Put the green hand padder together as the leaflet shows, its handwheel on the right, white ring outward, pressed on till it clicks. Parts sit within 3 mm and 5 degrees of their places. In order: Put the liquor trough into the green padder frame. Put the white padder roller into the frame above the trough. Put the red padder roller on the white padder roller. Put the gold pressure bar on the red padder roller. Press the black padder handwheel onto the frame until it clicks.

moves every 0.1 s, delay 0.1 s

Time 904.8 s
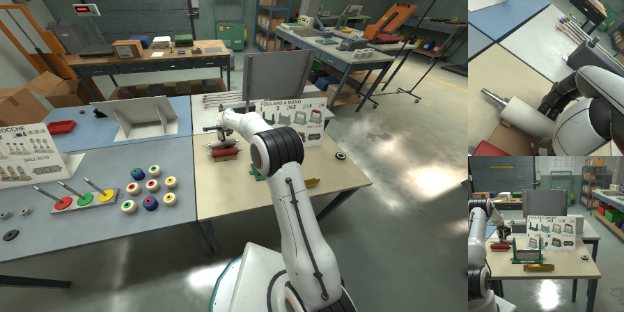C548 R485669434501600499480501598037t521539676i533597678m509597678r486560579l469560572e527564312

R500488499
R501478499
R503467498501502500500
R507459495500506501500
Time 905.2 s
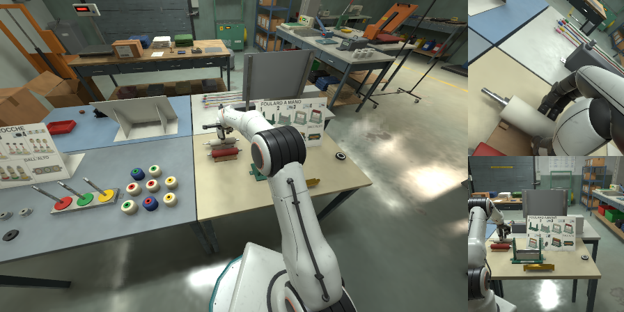C548 R485664433501600499480501598037t521539676i533597678m509597678r486560579l469560572e527563311

R515461489500515501500
R523466485500524501500
R525472483499528501500
R525474484499529500500
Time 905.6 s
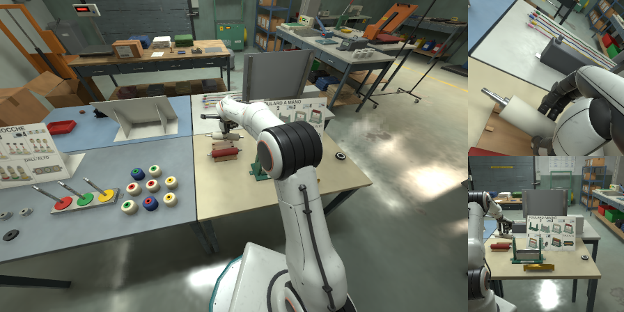C548 R493649428497600500513500599037t522539676i533597678m509597678r486560579l469560572e530552301

R524477484499529500500
R523478485498529500500
R522479485498529500500
R521479486498530500500
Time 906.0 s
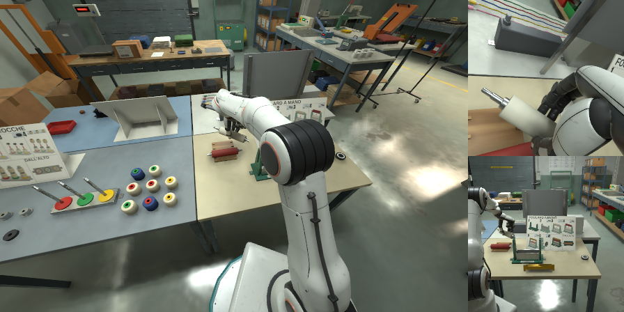C548 R503640422495600501554502584037t521539676i533597678m509597678r486560579l469560572e530549297

R521480486499530500500
R521481486498529499500
R520481486498529500500
R520482486498529500500
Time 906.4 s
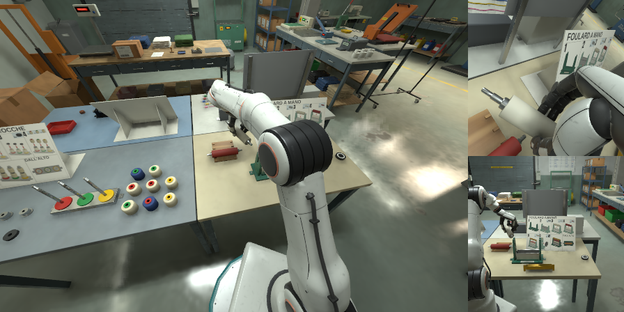C548 R512633417494600503585504552037t522539676i533597678m509597678r486560579l469560572e529550298

R520483486498529500500
R521484486498530501500
R521484486498530501500
R522486485498529501500
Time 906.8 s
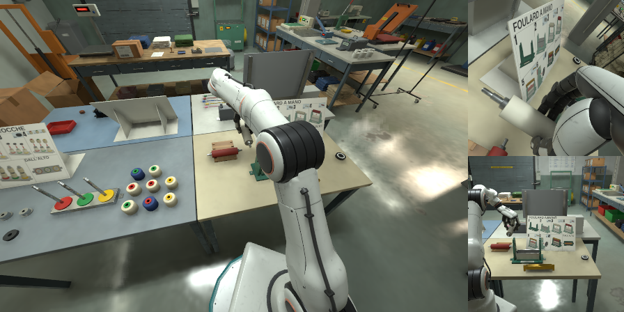C548 R519627412493600505599506515037t521539676i533597678m509597678r486560579l469560572e528552301

R522487485498529501500t502530491m500484494
R523487485498529501500
R523488484498529501500
R524490483498530501500
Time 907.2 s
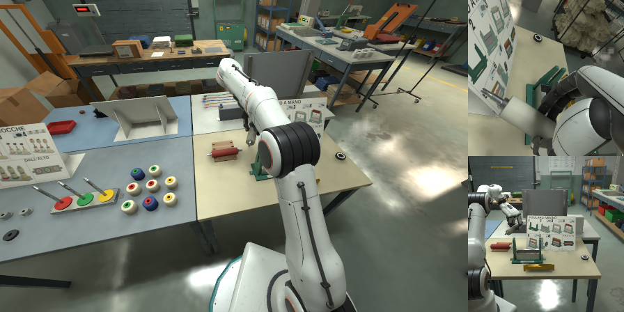C548 R530621405494600508594508466037t521539676i533597678m509597678r486560579l469560572e531557307

R525491483498530501500
R526493482498529501500
R527496481498529502500
R529499480498529502500
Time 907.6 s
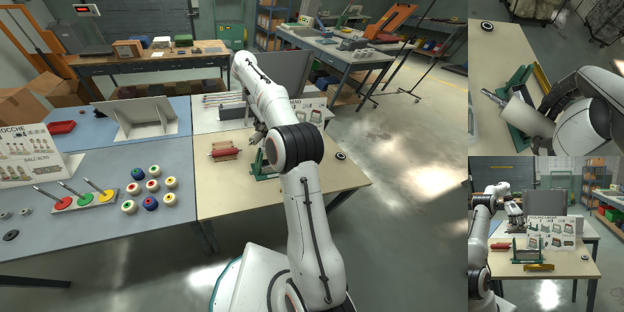C548 R540618398495599510569510428037t521539676i533597678m509597678r486560579l469560572e537559311

R532501478498530501500
R532502477498529501500
R529505478499525502500
R525510480499520502500
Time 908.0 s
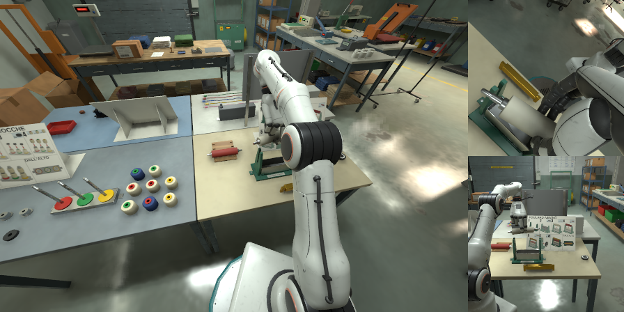C548 R552619391498599511537511408037t521539676i533597678m509597678r486560579l469560572e543558310

R516513486499513501500
R508512492499506500500
R502506496
hold
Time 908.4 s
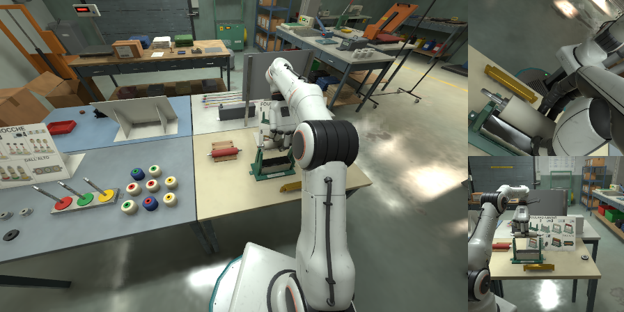C548 R558626387498599510521510403037t521539676i533597678m509597678r486560579l469560572e548555308

hold
R501497498
R502498498
R504501498
R506505497
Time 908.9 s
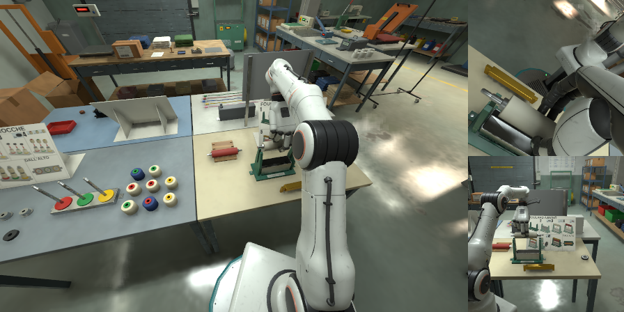C548 R558626387498599510522510403037t521539676i533597678m509597678r486560579l469560572e548555308

R505509497
R503511498
R501515498
R500521498
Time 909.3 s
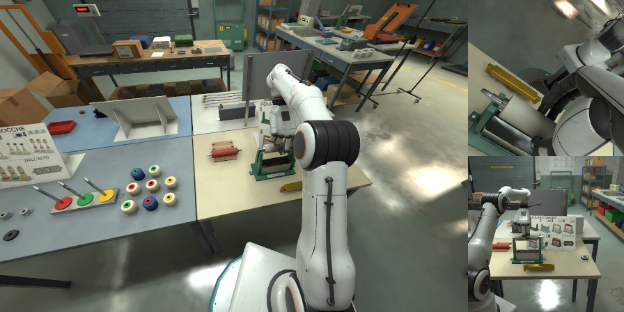C548 R559632387498599510522510403037t521539676i533597678m509597678r486560579l469560572e549556309

R501529498
R501535498
R501530498501500501500
R502522498
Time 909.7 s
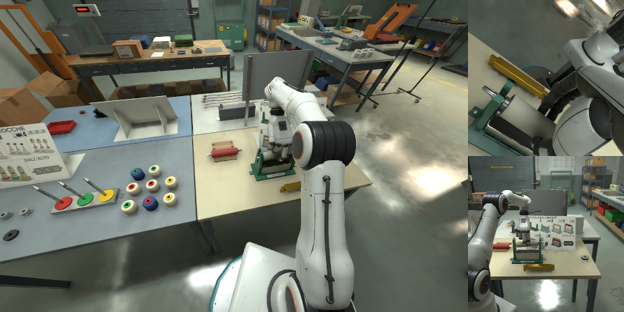C548 R559646387499600509522510403037t521539676i533597678m510597678r486560579l469560572e549558310

R502514498
R501508499t504530490i499485496m498485494
R501507499
R501506499
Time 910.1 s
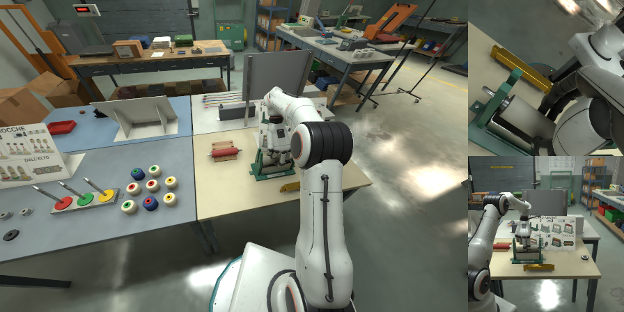C548 R559653387498599510522510403037t521539676i534597678m509596677r486560579l469560572e549559312

R501501498
hold
hold
R501501499t502516496i499493498m500493498
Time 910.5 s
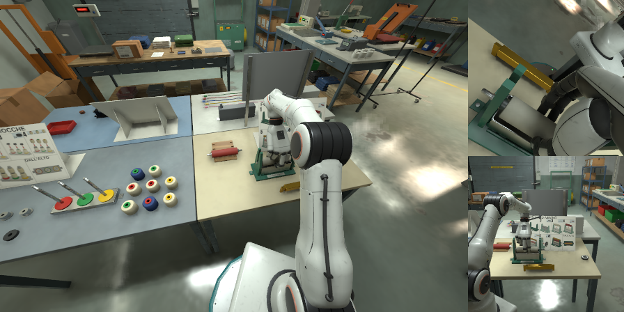C548 R560655387497599510522511403038t521537676i533597678m508596677r486560579l469560572e549559312

R501500499t500501500i500501500m500499500
Rt500499500m500501500
Rt500499500i500502500m500502500
Rt500498500i500502500m500502500
Rt500498500i500503500m500503500
Rt501491500i500507500m500508500r500500504l501497503
R500497499i500505500m500507501r500498505l500498504
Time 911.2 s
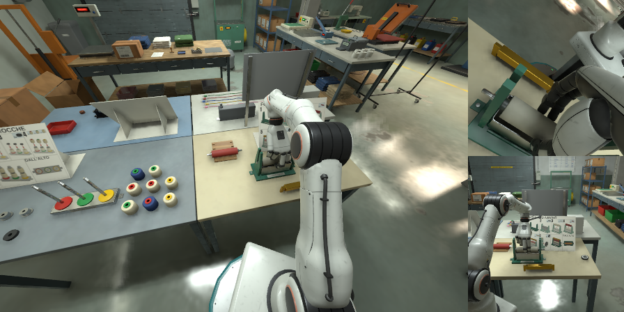C548 R560655387498599510522511403044t521535676i534600678m508600677r486560579l469560572e549559312

R500489498t501494500m501504501r500497510l501497508
R500479498t500499500l500500505
R499467499r500500505l501499503
R498460501t500498500i500503500m500502500r500500503l500500502
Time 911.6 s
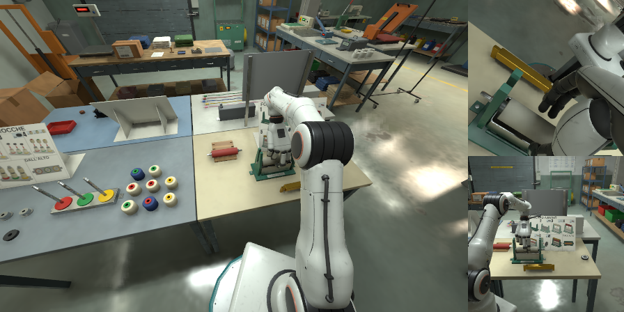C548 R560650387498599511522511403056t522527676i534605678m509605678r486557588l469556579e549558311

R492462506500495500500r500500503l500500502
R484471512500489499500r500500503l500500502
R478486517499480498500r500500503l501500502
R476498519500473498500l501500502
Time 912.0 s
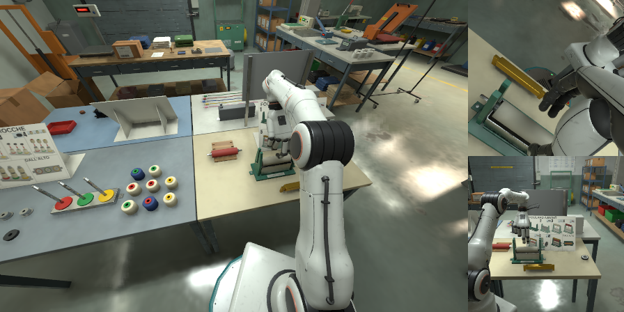C548 R554634391497599511533511406060t521526676i534608678m509607678r486558592l469556582e545558311

R476506519500469498500l501500502
R478506517501469498500l500499501
R479507515501469498500l500499501
R480506514501469498500
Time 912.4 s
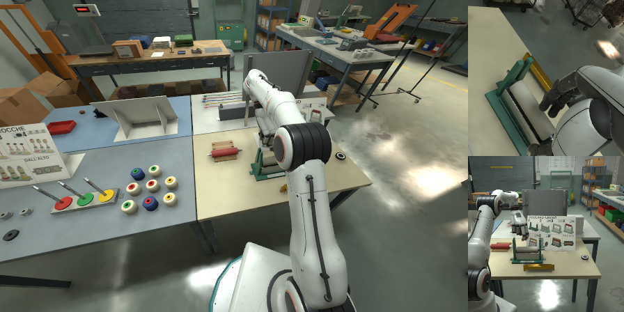C548 R544636399495600508571509431061t521526676i534608678m509607678r486557594l469556584e537560311

R481506513502469498500
R481505513502469499500
R481505512501469499500
R481505511501469498500
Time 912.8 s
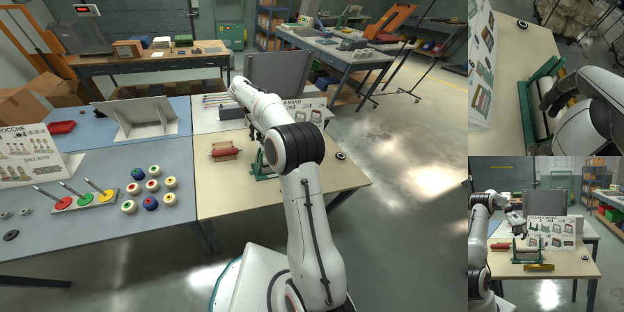C548 R537639405494600506593507465061t521526676i534608678m509607678r486557594l469555584e534557308

R481505510502469498500
R481505509502469499500
R480504509502469499500
R480504508502470499500
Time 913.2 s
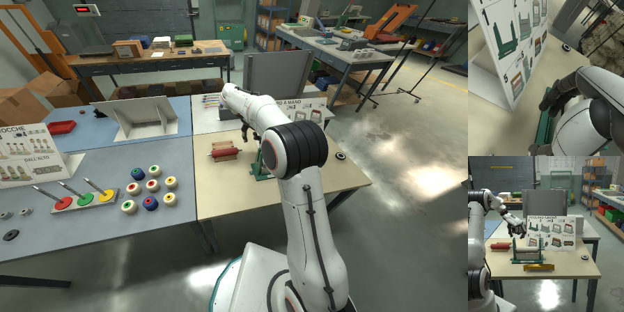C548 R529641410495600503599505512061t521526676i534608678m509607678r486557594l469555584e531553303

R479504507502469499500
R479504507501469499500
R478504506501469499500
R478505504502469500500
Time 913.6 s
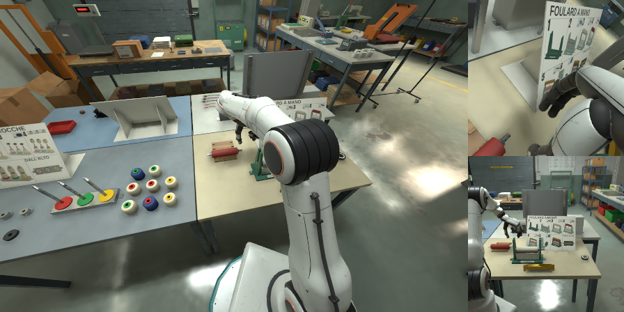C548 R520644413497600501584502555061t521526676i534608678m509607678r486557594l469555584e531548297

R477504502502469500500
R476503501502469500500
R474503499501470500500
R474504497501470499500
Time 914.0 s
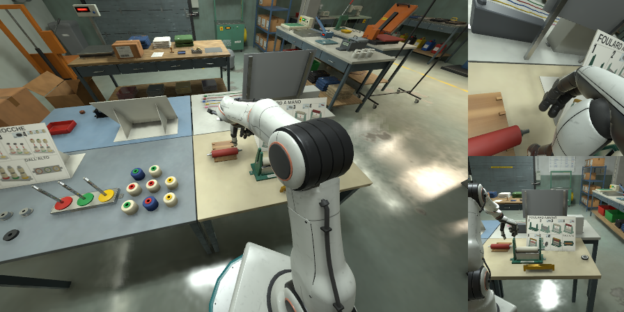C548 R509646415499600500549501587061t521526676i534608678m509607678r486557594l469555584e533545293

R472504496501469500500
R471504496501469500500
R472508496501472500500
R476513496501476501500
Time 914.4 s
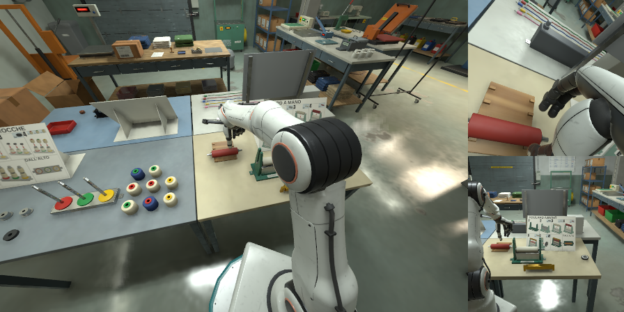C548 R497648414502600499505500600061t521526676i534608678m509607678r486557594l469555584e533544291

R485516497501484502500
R494515498501493502500
R498510498
hold
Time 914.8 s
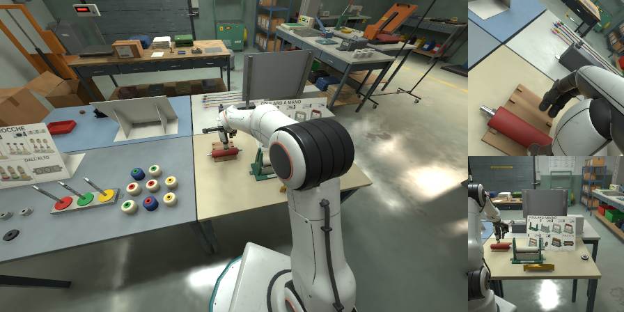C548 R490655413502600501480500598061t521526676i534608678m509607678r486557594l469555584e533546293

hold
R501498499
R501500499
R499507499
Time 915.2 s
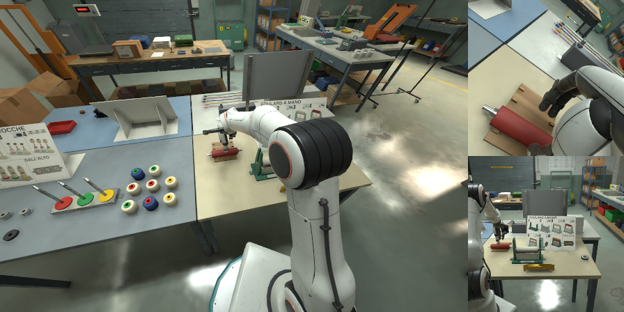C548 R490656413501600501480500598061t521526676i534608678m509607678r486557594l469555584e533546294

R497515499499500501500
R498521499
R500522500
R500520499
